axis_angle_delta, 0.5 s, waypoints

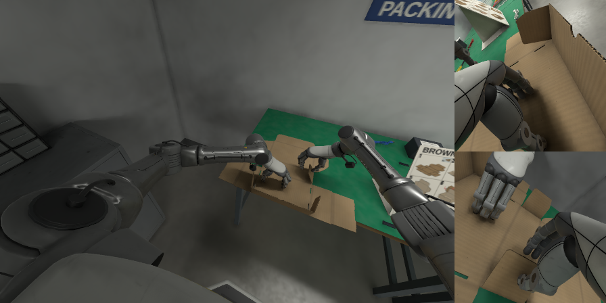R 753 -81 856, 0 5 -100, 6 100 5, 34, tips 14 25 134, 25 74 135, 7 76 136, -11 77 132. L 622 45 818, 1 -1 -100, -21 98 -1, 75, tips 11 -6 134, 25 -96 135, 6 -97 135, -11 -97 132. Base. Head 27 45. Camera 125 37 1471, 63 32 -70, 45 -89 0

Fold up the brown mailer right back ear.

right position: 0.4 -2.3 -0.3; rotation: 0.61 0.07 0.79 4.1; gripper: 1.5; thumb: 0.2 0.9 0.0; index: 0.0 -1.2 0.0; middle: 0.0 -1.2 0.0; ring: 0.0 -1.1 0.0
left position: 0.0 0.2 -1.1; rotation: 0.65 0.74 0.18 0.7; gripper: 7.6; thumb: 0.0 -0.2 0.0; index: 0.0 0.0 0.0; middle: -0.1 -0.6 0.2; ring: 0.0 0.0 0.0
base: 0.0 0.0 0.0
